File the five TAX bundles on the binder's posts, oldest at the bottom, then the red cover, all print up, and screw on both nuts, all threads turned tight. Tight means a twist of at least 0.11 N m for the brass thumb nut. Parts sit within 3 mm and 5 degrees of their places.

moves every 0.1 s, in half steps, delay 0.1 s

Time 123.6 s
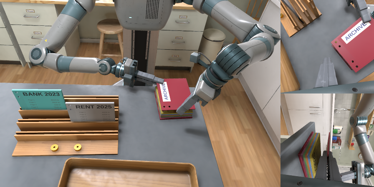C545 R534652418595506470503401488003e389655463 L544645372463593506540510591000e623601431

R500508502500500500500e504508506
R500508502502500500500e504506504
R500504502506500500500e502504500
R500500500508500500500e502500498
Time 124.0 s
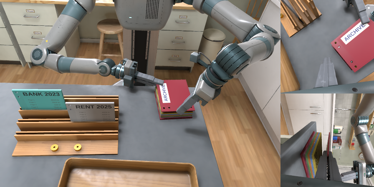C545 R534654418595506470503401488003e389657464 L544645372463593506540510591000e623601431

R500498502508500502500e502500496
R500498502
R500498502502500500500
hold
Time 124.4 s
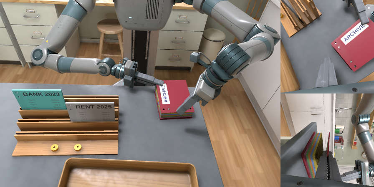C545 R534654418595509471504401483003e389657464 L544645372463593506540510591000e623601431

hold
hold
R500498502500500500512
hold
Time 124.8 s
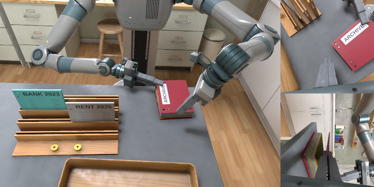C545 R534654418595509471504402483006e389657464 L544645372463593506540510591000e623601431

hold
Re502504502
R500498502500500500510
hold
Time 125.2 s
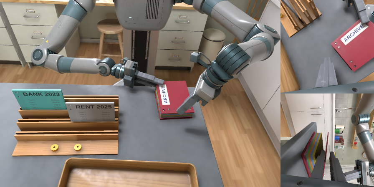C545 R534654418595509471504402483025e390657464 L544645372463593506540510591000e623601431

R500498506
R497498518
R493498532 L498498504500502502500
R486500549e492528548 L489498520491512516500
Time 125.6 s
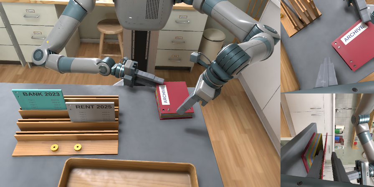C545 R534654419595509471504402483025e390658465 L544645372463593506540510591000e623601431

R479496557498500502500 L478500537481522531500
R470484537500502510500 L471506555468534545500
R460464500499504520500 L467510567458540552500e581582578
R444448455501504526500 L467516573447542556500e584592594
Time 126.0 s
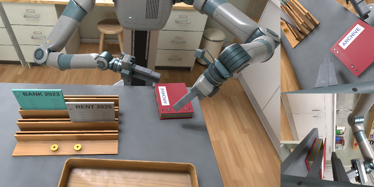C545 R530653427595512470507402483025e387662473 L540645378447585501549529582000e630607436

R433440425501504528503 L468520577440540553500
R426434409499504528500 L472524585432534549500
R426434405499502526505 L472524591428526543500
R426434405497502526500 L474522589430516535500
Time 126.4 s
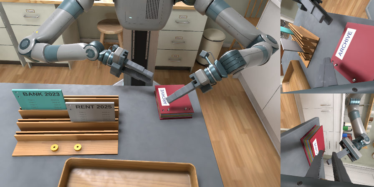C545 R518643414591527468523404482030e379645462 L535650391423563489549570552000e645623454

R426436403497500526500 L476518579439506525500
R424438402497500528500 L481518555453500516500
R422438400497500530505 L488522534467498511500
R422440400497498532500 L493524516482498505500
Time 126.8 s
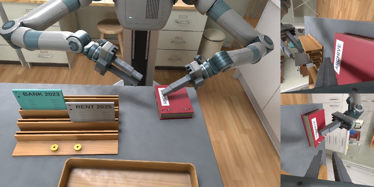C545 R506632397585541467538409484035e372621454 L531653403415545473540589522000e654634473

R422444400494498536500 L498526506
R420448402494496540500 L500520502
R416454402494496544504 L500514500
R410464402494492552500e536418452 L500508502
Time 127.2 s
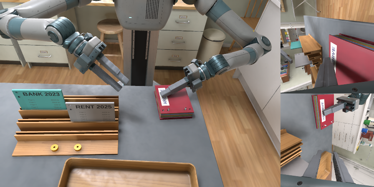C545 R492623379575557467557419488039e372606449 L531658404414542470538591517000e655637478

R404478402495490558500
R394504409497490564500
R388532417501490568500
R387562431505490566500
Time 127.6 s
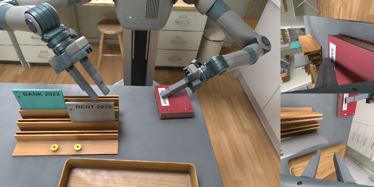C545 R475621362554579470581442494039e379592441 L531658404414541470538591517000e655637478

R389582441509492558503
R394596451512496551500
R398602457514498543500
R402606462518502537500
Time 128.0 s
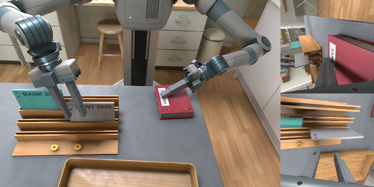C545 R456634352526594477596472496042e387587434 L531658404414541470538591517000e655637478

R405608466523504531500
R417600470523506527500
R431590477523508523500
R451572486521508519500
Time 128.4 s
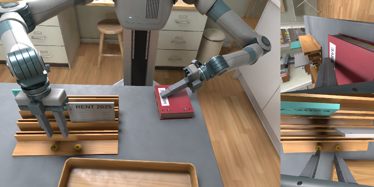C545 R441651345509599490599490492042e395590429 L531658404414541470538591517000e655637478

R468554493517508517500
R486530497512504511500
hold
hold
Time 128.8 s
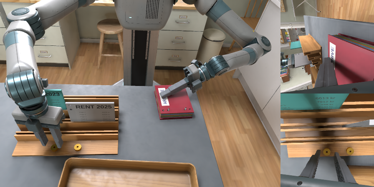C545 R435660344501600500599499488042e404593424 L531658404414541470538591517000e655637478

R500500502
hold
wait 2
R500510502500500500494 L498504504
R500520502 L498506504
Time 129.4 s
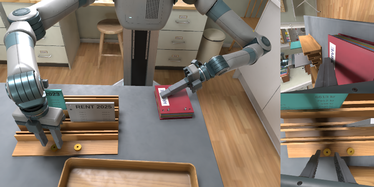C545 R435661344500600500599500488042e405593424 L531658404414541470538591517000e655637478

R500530504
R498530504
R498528504
R498522502
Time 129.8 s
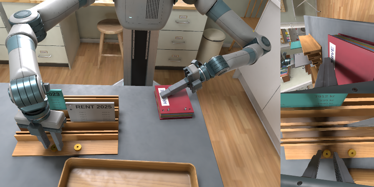C545 R435665344500600500599500488036e405595424 L531658404414541469538591516000e655638478

hold
hold
R500500502
R500500502498500500479
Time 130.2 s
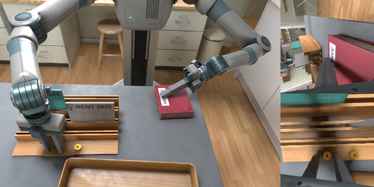C545 R435668344500600500599500488036e405597424 L531658404414541469538591516000e655638478

hold
hold
hold
hold
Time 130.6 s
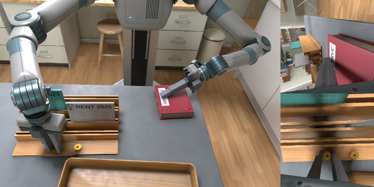C545 R435668344500600500599500488023e405597424 L531658404414541469538591516000e655638478

hold
R500480502
R504464502
R528446505500496500500
R558444511500492500500
R593452518500484500500
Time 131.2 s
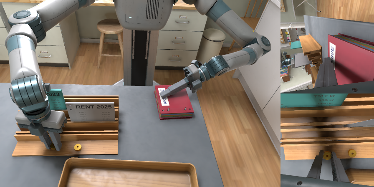C545 R436664344500600500599500489023e405595424 L531658404414541469538591516000e655638478

R615464523502478500500
R629474528502472500500
R633480532500466500500
R632486538500464500500
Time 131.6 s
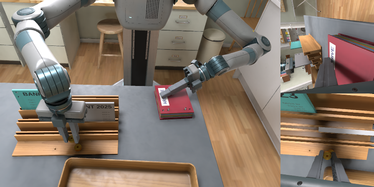C545 R454657347500600500600500500023e411591421 L531658404414541469538591516000e655638478

R630490542500460498500
R630494546500458498500
R628496550500456498500
R628498554500454500500
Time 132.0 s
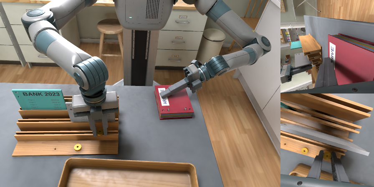C545 R477655354500600500597500524023e421591418 L531658404414541469537591516000e655638478

R626498558500452500500
R623498562500450500500
R619498565500450500500
R619496569500450498500
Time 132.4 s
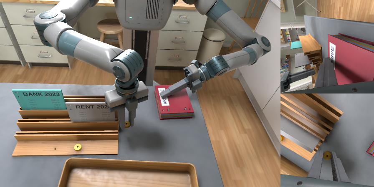C545 R497655362500600500588500547023e432591415 L531658404414541469537591516000e655638478

R617496573500450498500
R615494575502452498500
R611494575502454500500
R599496567500460500500
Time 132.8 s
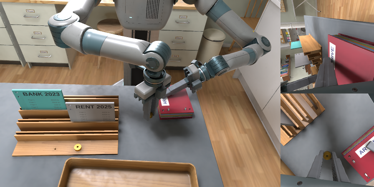C545 R520655375500600500568500574023e444591414 L531658404414541469537591516000e654638478

R583500558500468500500
R558504543500478498500
R537508528500486498500
R517506515
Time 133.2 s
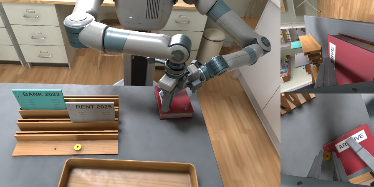C545 R536655386500600500551500586023e456591414 L531658404414541469537591516000e654638478

hold
hold
hold
hold
hold
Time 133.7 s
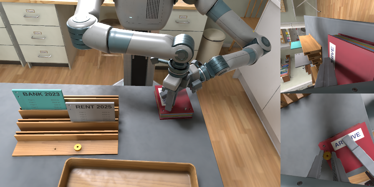C545 R539656387500600500548500588023e457591414 L531658404414541469537591516000e654638478

R496498500
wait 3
R496502502
R494506502
R494510502
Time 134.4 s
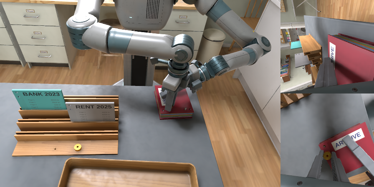C545 R538656387500600500548500588023e457591414 L531658404414541469537591516000e654638478

R496512502
R498512502
R498512502
R498514502
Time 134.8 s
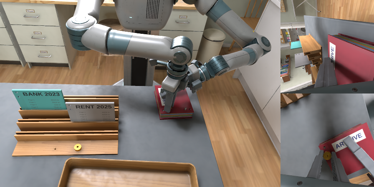C545 R538657387501600500548500588023e456592414 L531658404414541469537591516000e654638478

R498518502500508500500
R498518502500546500500
R498508500500592500500
R496502502502624500500 L500506502
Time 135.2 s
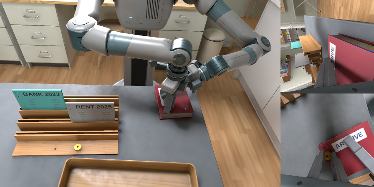C545 R538659387501600500555500584023e456594414 L531658404414541469537591516000e654638478

R496502502502638500500
R496502502502640500490
R496502502500642500500
R498500502500642500500
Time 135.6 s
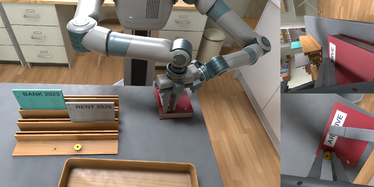C545 R538659387500600500597499522023e457594414 L531658404414541470537591516000e654638478

R498500502500642500500
R498500502500642500500
R498500502500642500500
R498500502500640500500
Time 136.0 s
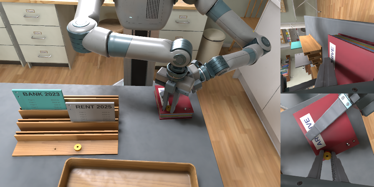C545 R538660387500600500581500442022e457595414 L531658404414541470537591516000e654638478

R498500502500640500500
R498500502500640500500
R498500502500640500500
R498500502500640500500
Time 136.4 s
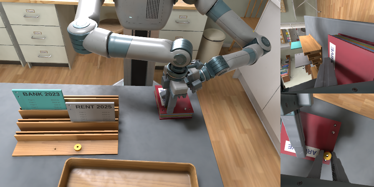C545 R538660387500600500511500401022e457596414 L531658404414541470537591516000e654638478

R498500502500642498500
R498500500500642498500
R498500500500640498500
R498500500500640500500
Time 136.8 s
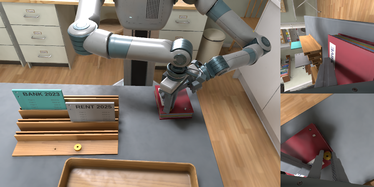C545 R538660387500600500433500426022e457597414 L531658404414541470537591516000e654638478

R498500500500640500500
R498500500500642500500
R498500500500642498500
R498500500500640498500
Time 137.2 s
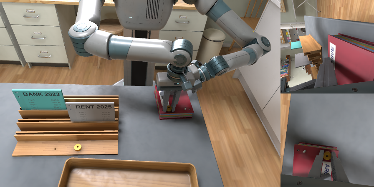C545 R538660387500600500400500501022e458599414 L531658404414541470537591516000e654638478

R498500500500640500500
R498500500500640500500
R496500500500642500500
R496500500500640500500
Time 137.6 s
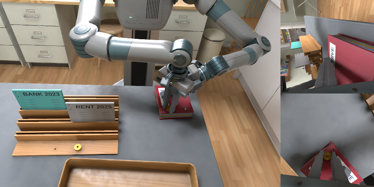C545 R538660387500600500434500575022e458601415 L531658404414541470537591516000e654638478

R496500502500608500500
R496498502500562500500
hold
hold
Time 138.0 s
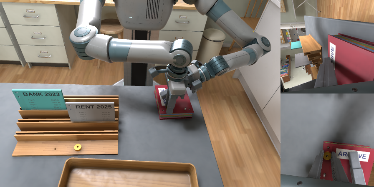C545 R538660387500600500495500600022e458603415 L531658404414541470537591516000e654638478

hold
R496498502500452500512
R496500502500404500500
R496500502500366500500
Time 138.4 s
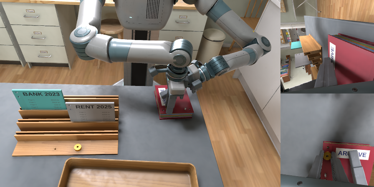C545 R538660387500600500492500600022e458603415 L531658404414541470537591516000e654638478

R500498500498358500500
R500496500500356500500
R500498502500356500500
R498498502500356500500
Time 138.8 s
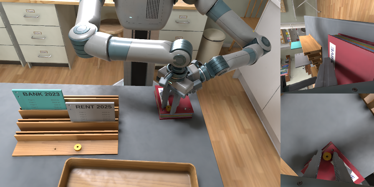C545 R538660387500600500422500563034e457600415 L531658404414541470537591516000e654638478

R498498502500358498500
R498498502500358500500
R498498502500358500500
R500498502500356500500
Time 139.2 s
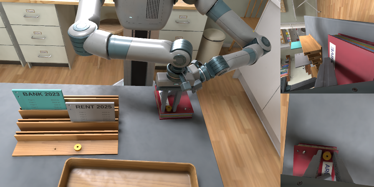C545 R538660387500600500402500482034e457598414 L531658404414541470537591516000e654638478

R500498500500356500500
R498498500500356500500
R498498502500358500500
R498498502500358500500
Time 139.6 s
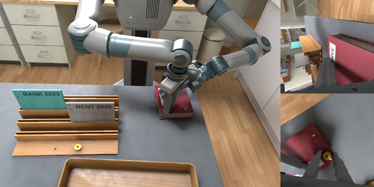C545 R538660387499600500450500414034e457596414 L531658404414541470537591516000e654638478

R498498502500358500500
R498498502500356500500
R498498502500356500500
R498500502500356500500
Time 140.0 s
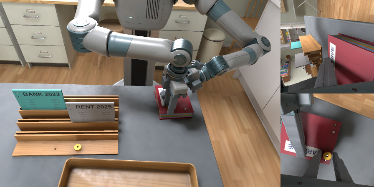C545 R538660387500600500532500405034e457594414 L531658404414541470537591516000e654638478

R498498500500358500500
R498498500500358500500
R498498502500358500500
R498498502500356500500
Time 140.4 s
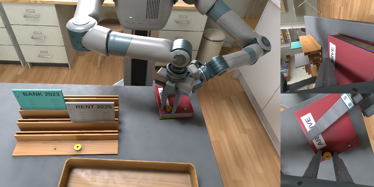C545 R538660387500600499593500462034e456593414 L531658404414541470537591516000e654638478

R500498502500356500500
R500498500500356500500
R500500502500364502481
R498500502500404500500
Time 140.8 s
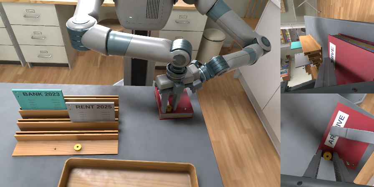C545 R538660387501600500589500546034e456593414 L531658404414541470537591516000e654638478

hold
hold
R498498502500506500500
R498498502500548500500
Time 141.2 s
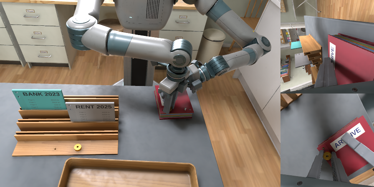C545 R538660387500600500562500578024e457592414 L531658404414541470537591516000e654638478

R498498502500594500500
R498498502500626500500e506514500
R498498502500640500500
R498498502500642500500
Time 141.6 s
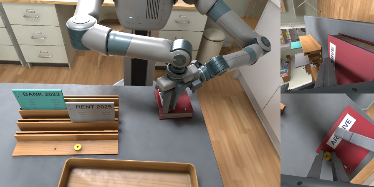C545 R538660387500600500590500544023e457593414 L531658404414541470537591516000e654638478

R498498502500644500500
R498498502500644500500
R498498502500644500500
R498498502500644500500
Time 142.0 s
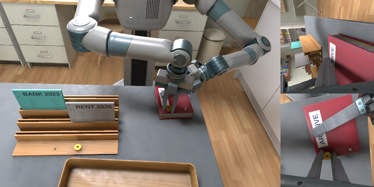C545 R538660387500600500592500461023e457594414 L531658404414541470537591516000e654638478

R498498502500642500500
R498498502500642498500
R498498502500644498500
R498498502500644500500
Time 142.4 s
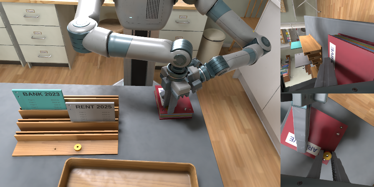C545 R538660387500600500531500405023e457595414 L531658404414541470537591516000e654638478

R498498502500644500500
R498498502500644500500
R498498502500644500500
R498498502500644500500
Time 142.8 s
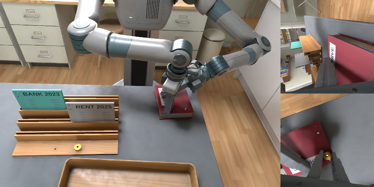C545 R538660387500600500448500415023e457596414 L531658404414541470537591516000e654638478

R498498500500644500500
R498498500500644500500
R498498500500644500500
R498498500498642500500
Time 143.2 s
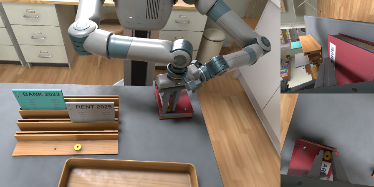C545 R538660387500600500404500474023e457598414 L531658404414541470537591516000e654638478

R498498500498642500500e504518502
R498498500498644500500
R498498500500644500500
R498498502500644500500
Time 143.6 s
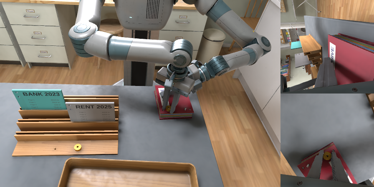C545 R538660387500600500423500564023e458600414 L531658404414541470537591516000e654638478

R498498502500636500500
R498498502500596500500
R498498502500550500500
hold
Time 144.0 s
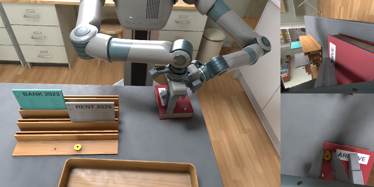C545 R538660387500600500492500600023e458602415 L531658404414541470537591516000e654638478

hold
hold
R498498502500452500511
R498498502500404500500
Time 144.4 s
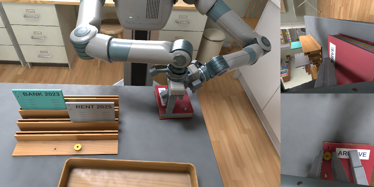C545 R538660387500600500499500600023e458602415 L531658404414541470537591516000e654638478

R498498502500368500500
R498498502500360498500
R498498502500358498500
R498498500500356500500
